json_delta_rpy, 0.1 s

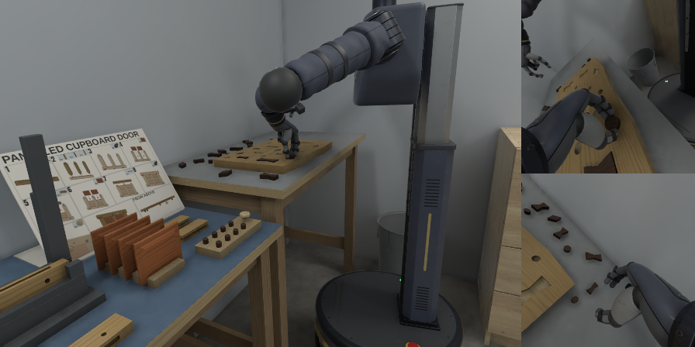R 470 -385 972, 0 0 -100, 100 0 0, 50, tips 15 14 124, 23 80 125, 6 79 125, -10 40 66, -21 39 60. L 342 72 884, -1 -4 -100, 26 97 -4, 25, tips 15 -26 124, 24 -66 125, 7 -66 125, -10 -43 56, -22 -41 51. Base. Camera 92 1173 1133, 30 -91 -27, -95 -30 -5

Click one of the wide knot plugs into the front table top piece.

{"left": {"position": {"x": 0.2, "y": 0.0, "z": -1.3}, "grip": 0.11}}
